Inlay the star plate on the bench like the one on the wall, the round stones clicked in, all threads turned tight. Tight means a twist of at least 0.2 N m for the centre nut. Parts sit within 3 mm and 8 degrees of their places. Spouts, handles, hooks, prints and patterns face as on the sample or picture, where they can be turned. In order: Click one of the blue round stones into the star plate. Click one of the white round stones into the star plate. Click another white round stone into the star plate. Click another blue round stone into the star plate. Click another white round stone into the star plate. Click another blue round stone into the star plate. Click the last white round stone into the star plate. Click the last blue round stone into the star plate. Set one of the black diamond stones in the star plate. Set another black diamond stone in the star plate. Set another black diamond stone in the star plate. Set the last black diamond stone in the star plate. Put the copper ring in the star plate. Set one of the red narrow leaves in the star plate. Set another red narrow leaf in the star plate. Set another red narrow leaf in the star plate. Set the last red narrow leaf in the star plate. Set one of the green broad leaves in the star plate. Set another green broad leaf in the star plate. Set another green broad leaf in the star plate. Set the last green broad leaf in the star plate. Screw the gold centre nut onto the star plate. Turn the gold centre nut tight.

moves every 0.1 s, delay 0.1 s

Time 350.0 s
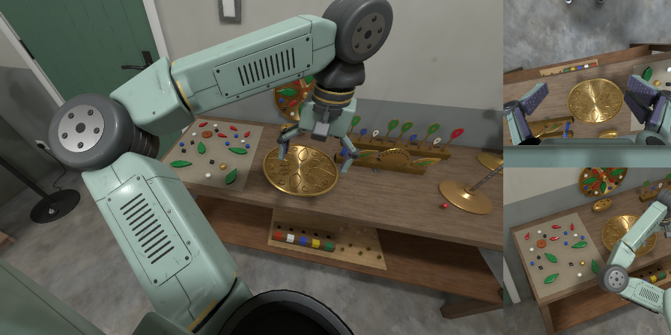C544 R534573329500600500409500541120e451540306

hold
B501502500
B504506500
B507513500
B511520500
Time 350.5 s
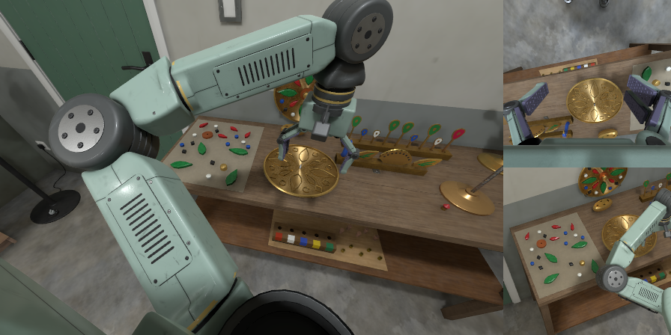C544 R533572329500600500409500541120e451539304

B514526500
B517530500
B519535500
B521538500
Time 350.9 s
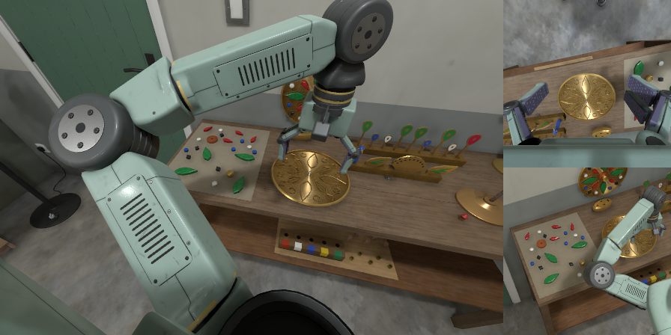C544 R531577327500600500409500541120e449544302

B523542500
B524543500
B524543500
B523541500
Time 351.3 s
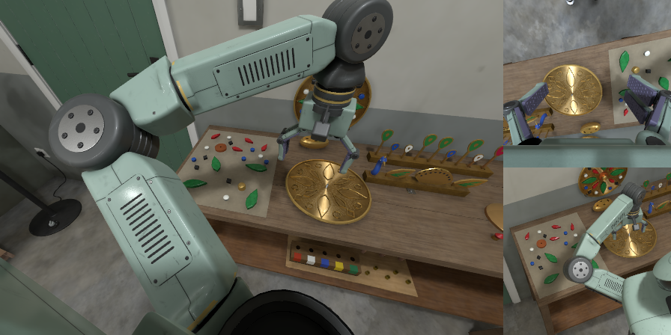C545 R530575332500600500409500541120e448541308

B522540500
B521537500
B518532500
B515528500
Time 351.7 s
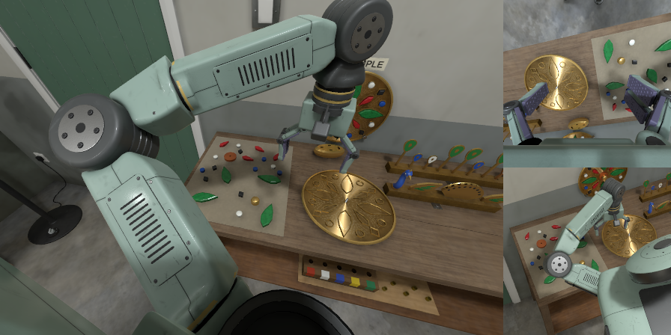C545 R534574331500600500409500542120e452540308

B513523500
B510517500
B506510500
hold
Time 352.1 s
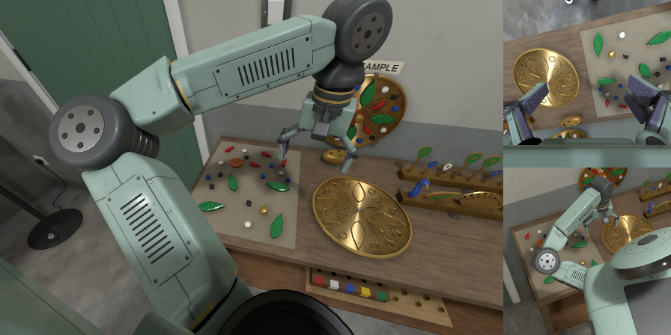C544 R533572329500600500409500542120e450538306

hold
hold
hold
hold
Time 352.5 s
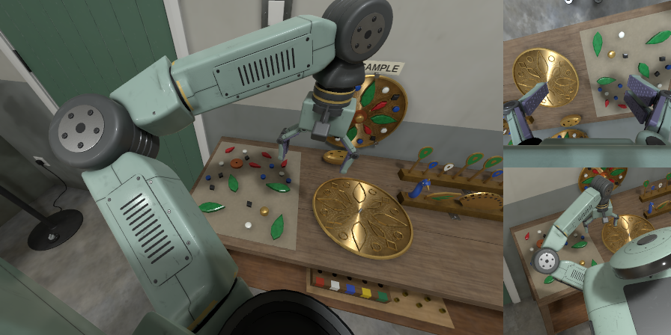C544 R530573329500600500409500541120e448539305

R495503503500499500460
R488506506500497500460
R478511511500495500460
R471515516500492500460
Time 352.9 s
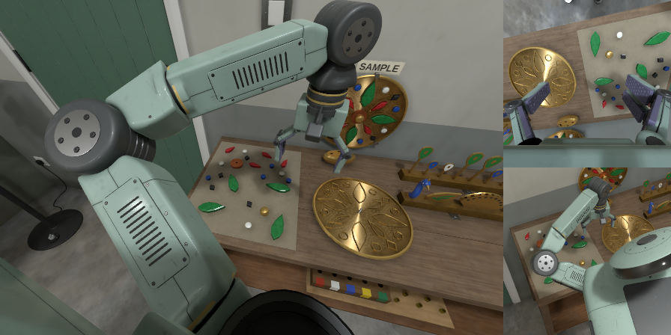C544 R526575332500600500407500537109e445542303

R463519520500490500460
R459522523500489500460e476517482
R456523524500489500460e478513479
R455523524500489500460e480502473
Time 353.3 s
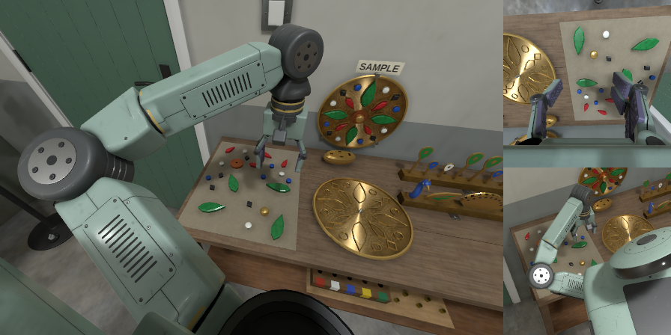C544 R512583339500600500403501524078e437548298

R456522523500489501460e484500476
R456522524501489501466e486506481
R456523524501489500500
R456523524501489500500
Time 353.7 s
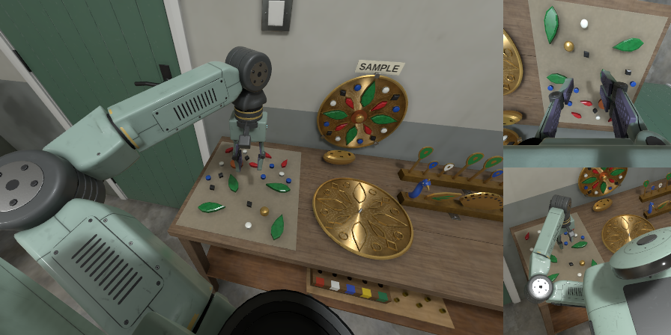C544 R491594351501600500400501507037e429552288

R456523524500489501500
R457522524500489501500
R458522523501489501500
R462520521501490500500
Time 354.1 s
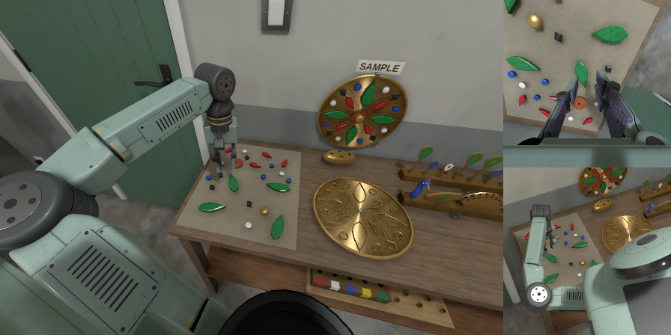C544 R472603360500600499400500491030e425558285

R467517518501492500500
R472514516500493501500
R479511512500494501500
R484509509501496501500
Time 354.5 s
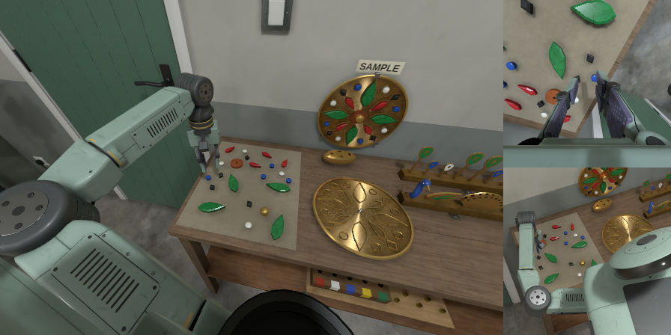C544 R461609366500600499402500481030e425561285

R490505506501498500500
R493503504500498500500
R496502502
R498501501
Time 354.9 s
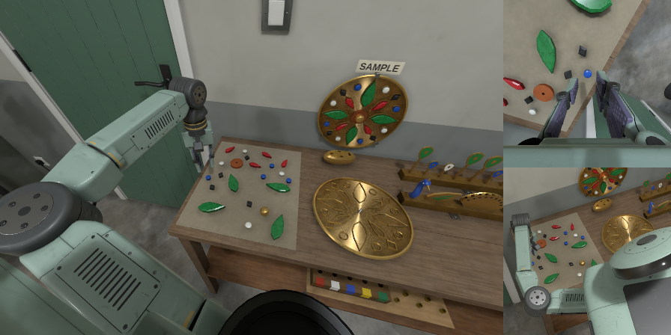C544 R457611369500600499403500477030e425562285

hold
hold
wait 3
R500503500
R500507500
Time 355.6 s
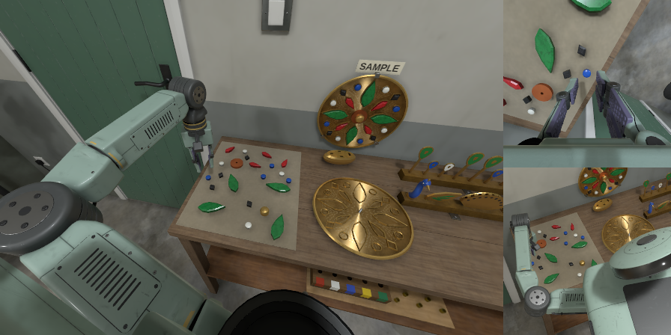C544 R457612369500600500403500477030e425563286

R500512500
R500514500501500500500
R500514501
R500513501
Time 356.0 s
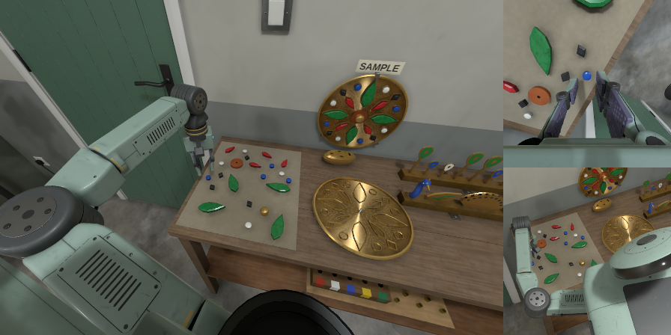C544 R456617369500600500403500477030e424565285

R500509500
R500505500
R500502500
hold
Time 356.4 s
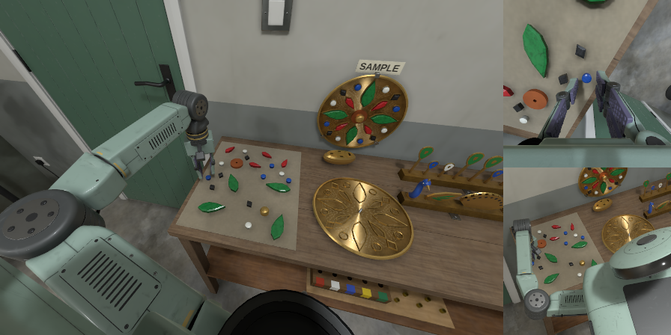C544 R456620369500600500403500477030e424567285

hold
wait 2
R500503500
R500506500
R500508500499499500500
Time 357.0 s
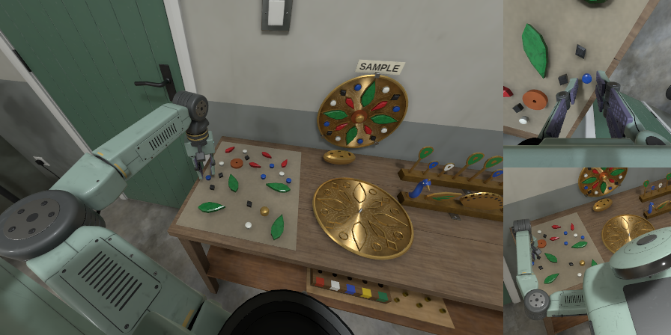C544 R457621369500600500403500477030e423567285

R500509500
R501509501
R501508500
R500505500
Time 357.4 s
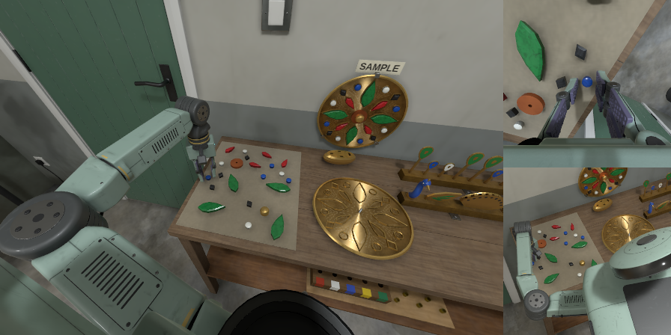C544 R457624369500600500403500476030e424569286

hold
hold
R500500500500500500478
hold
hold
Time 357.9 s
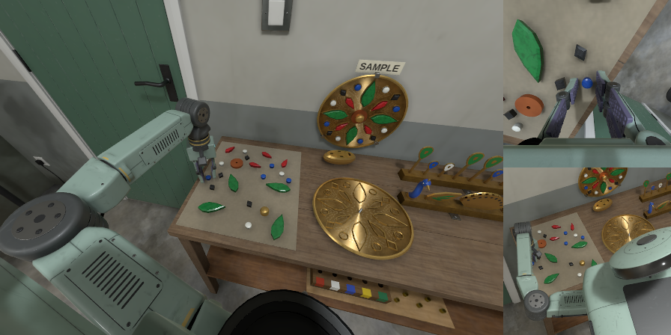C544 R457625369500600500403500476028e424569286

hold
hold
hold
hold
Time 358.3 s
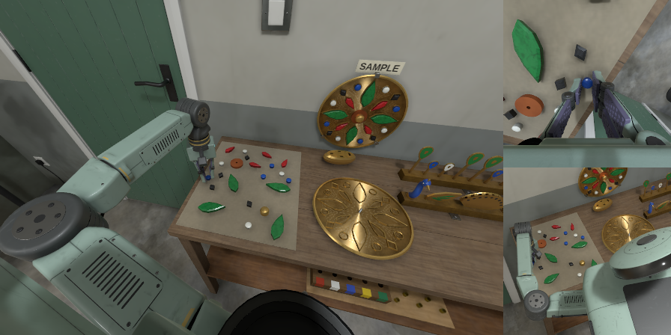C544 R457625369500600500403500476017e424569286

hold
hold
hold
R500498500
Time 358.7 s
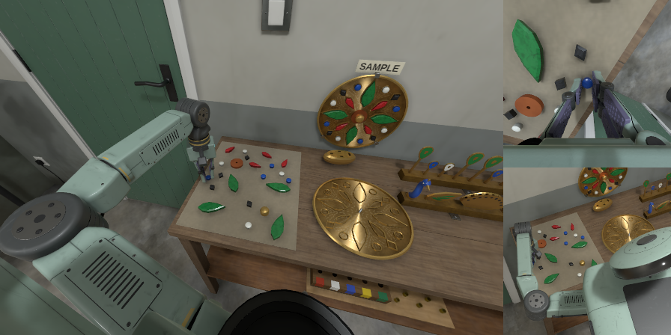C544 R457625369500600500403500476017e424569286

R500495500
R500491500
R501489499
R506488497
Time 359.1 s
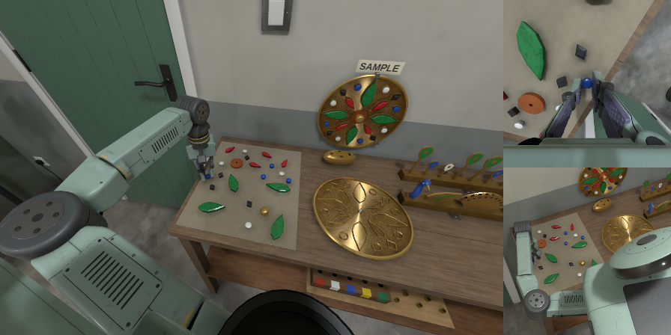C544 R457623369500600500403500476017e424568286

R512489494500501500500
R521492489500502500500
R530494485500503500500
R538496481500503500500
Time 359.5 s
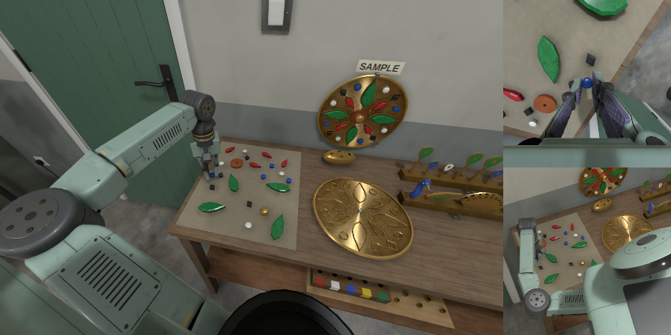C544 R465618365500600500402500479017e424565285

R544498478500504500500
R545500477500504500500
R546500477499504499500
R546500477499503499500
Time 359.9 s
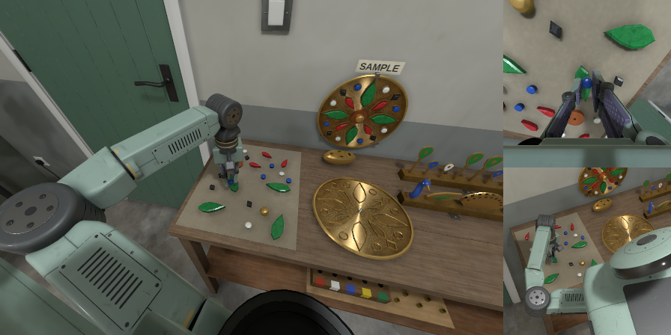C544 R484618356499600500401499484017e425564287

R547500476499503499500
R546500476500504500500
R546500477500504500500
R546500477500504499500
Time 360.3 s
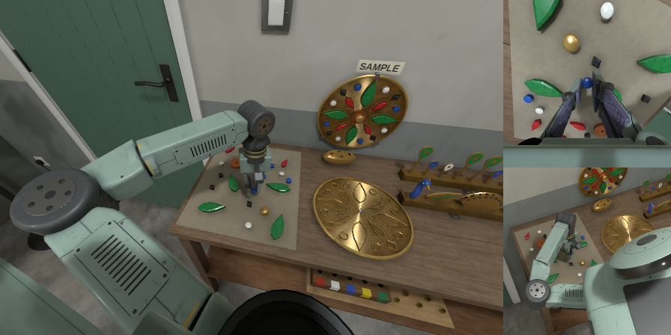C544 R503618346499600500401499489017e430562294

R547500476499504499500
R546500477499504499500
R546500477500504500500
R545500477500503500500
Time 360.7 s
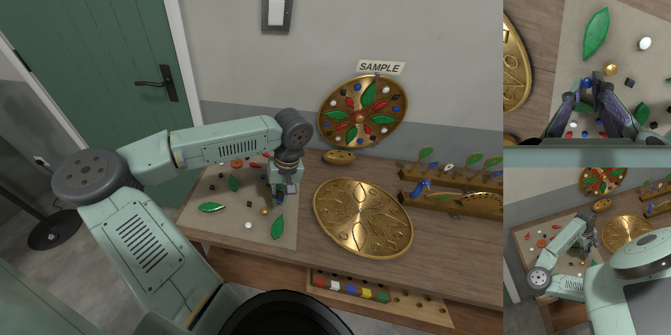C544 R523618336499600500400499495017e438559305

R546500477500503499500
R547500476499504499500
R545500477499504499500e537490526
R546500476500504499500e541489525
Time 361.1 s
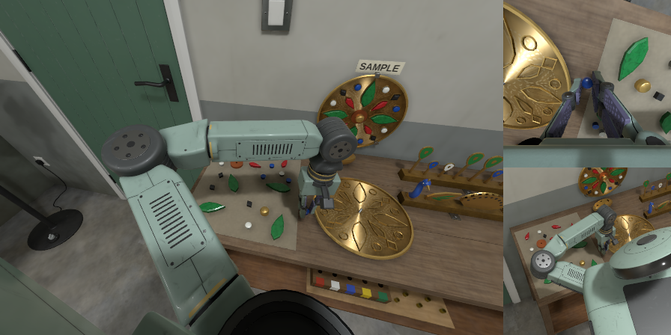C544 R540618327499600500400499499017e449557314

R547500476500504499500
R546500476500504500500
R545499478500503500500
R543500478500503499500
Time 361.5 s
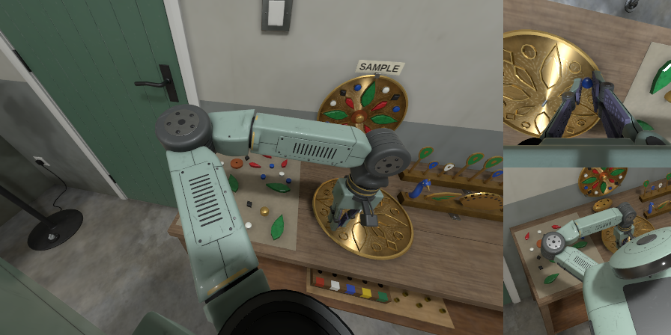C544 R562618316499600500400499505017e473552326

R540501480500503499500
R534502483500503499500
R530503485500503499500
R523504488
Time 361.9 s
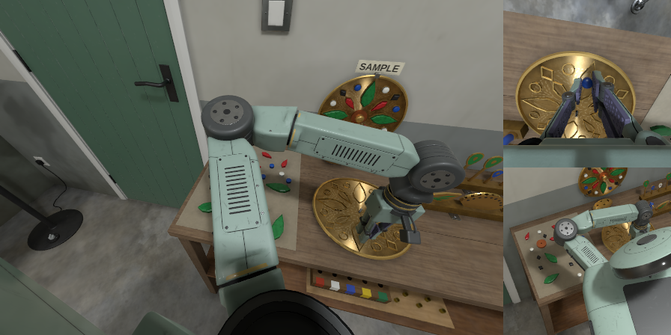C544 R575618309499600500400499509017e486551330

R517504491500501500500
R511503494500501500500
R507503496
R504502498
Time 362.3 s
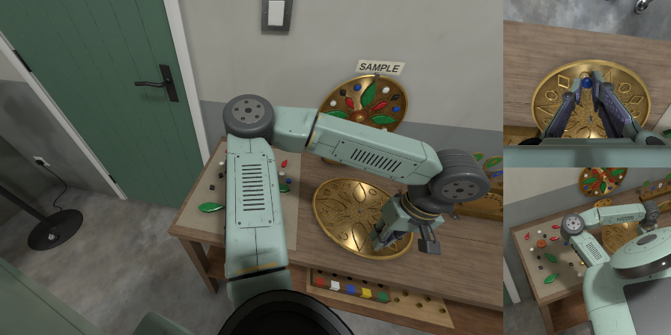C544 R582620306499600500401499511017e495551332

R503501500
R501500500
hold
hold
hold
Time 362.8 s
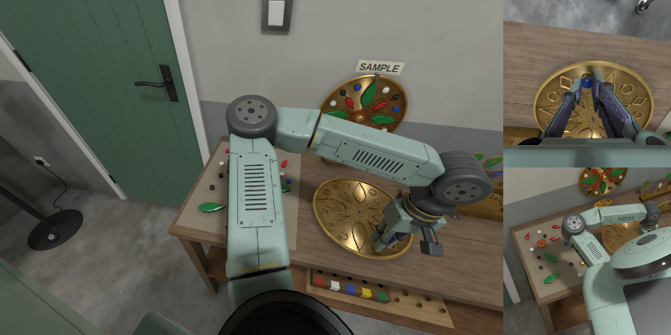C544 R583620305500600500401500511017e497552332

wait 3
R500502500
R500504501
R500506500
R500506500
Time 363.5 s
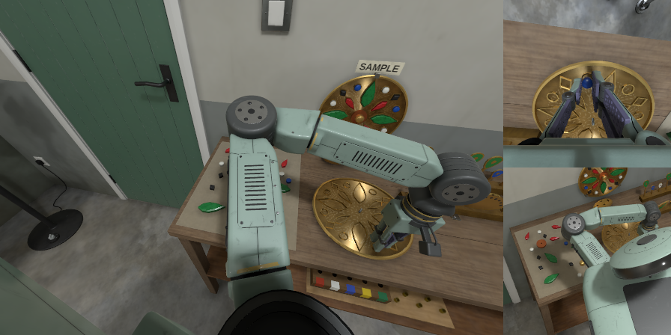C544 R583622306500600500401500511017e497552332

R499505500
R499504500
R500504500
R500505500
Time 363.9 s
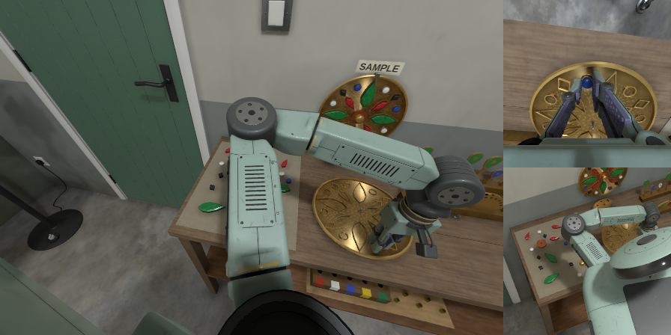C544 R582624306500600500401500511017e497553332

R500506500
R500508500
R500509500
R500510500
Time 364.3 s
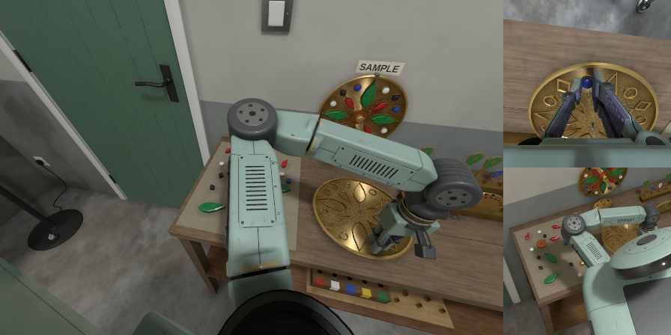C544 R582625306500600500401500511016e497554333

R500511500
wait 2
R500507500
R500504500
R500501500
R500499500
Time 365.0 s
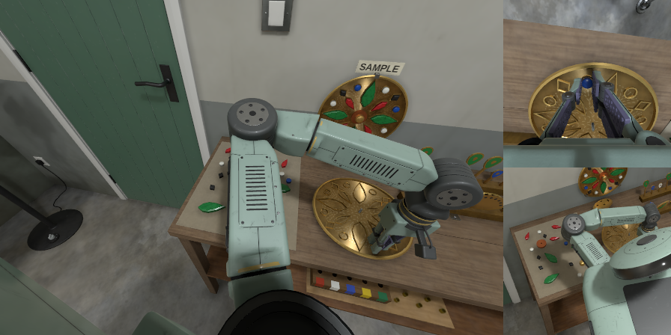C544 R582624306500600500401500511016e497554333

R500498500
hold
hold
R500500500
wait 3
R500500500500500500510
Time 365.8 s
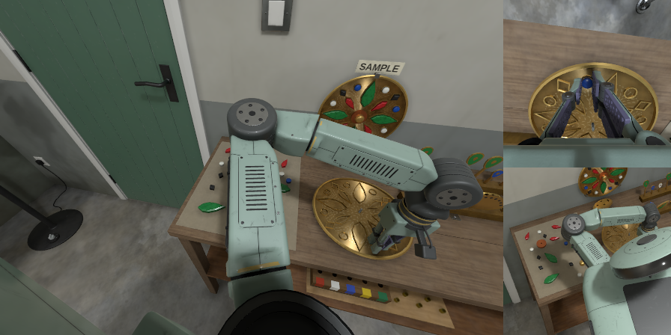C544 R582624306500600500401500511016e497554333

R500500500500500500507
hold
hold
R500499500
R500497500
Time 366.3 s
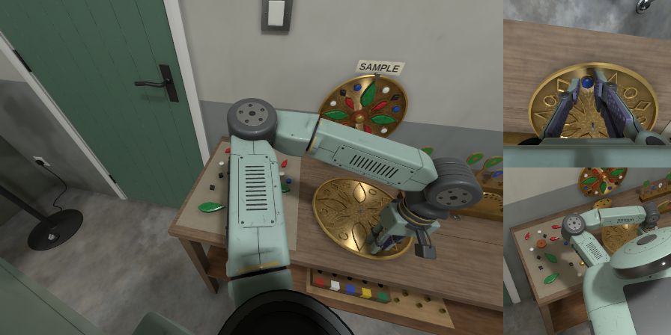C544 R582624306500600500401500511024e497553333

R500494500
R501492500
R498492500
R492492501
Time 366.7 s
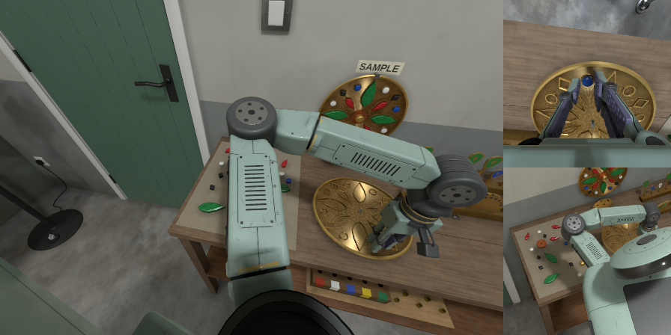C544 R582622306500600500401500511024e496552332

R484493503500500500507
R475494505
R465496506500499500500
R457498508
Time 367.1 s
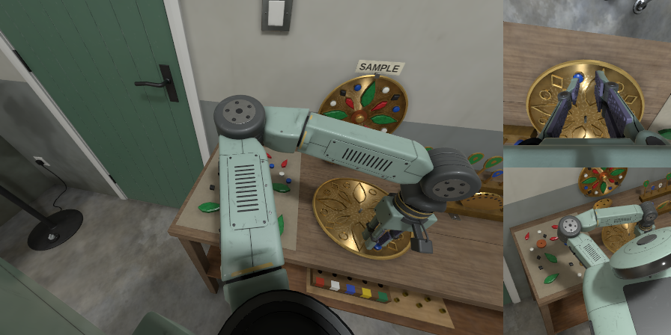C544 R574619307500600500401500511031e485551330

R453500509500499500500
R450500509500499500500
R450500508500498501500
R451500509
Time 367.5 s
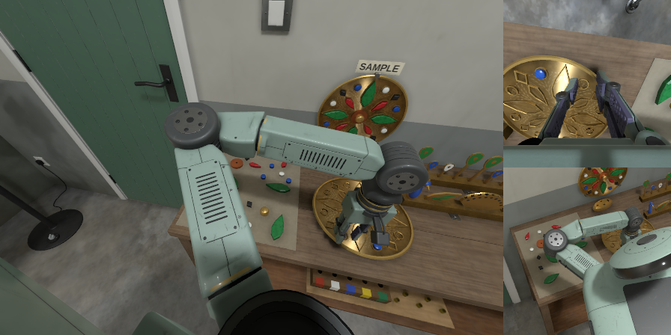C544 R557619310501600500400501509031e468553325

R451500509499499501500
R450500509499499500500
R451500508500498500500
R450501509
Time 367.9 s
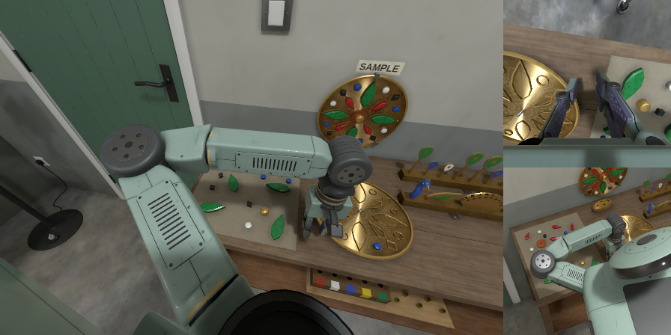C544 R534618314501600500400501507031e441559307

R451501509500499501500
R451500509500499501500
R453500509500498501500
R455501508
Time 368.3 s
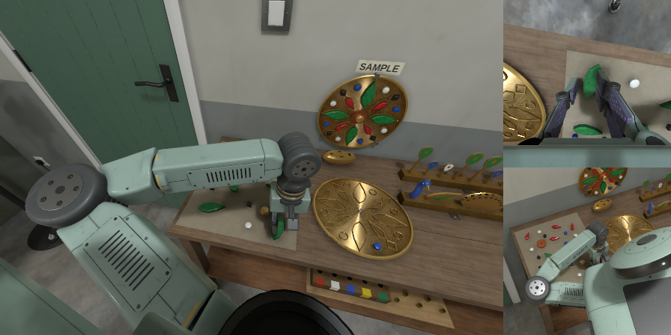C544 R513619318501600500400501505031e425565288

R462502507
R469502506500499501500
R477502504
R486502503
